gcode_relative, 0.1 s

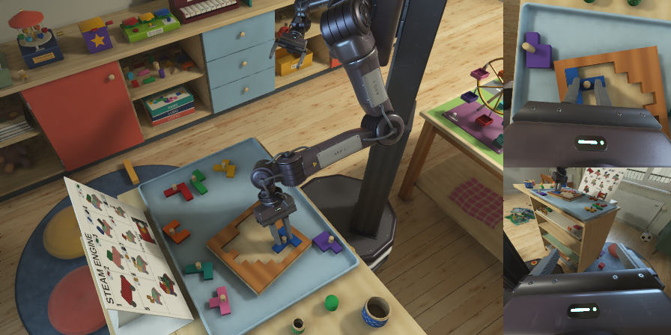R 360 -206 127, 4 95 -30, 97 3 23, 110. L 115 562 52, -37 30 -88, 62 78 0, 28. Base. Camera -67 1155 1036, 28 -62 -74, -93 -36 -5

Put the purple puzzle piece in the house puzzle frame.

G4 P0
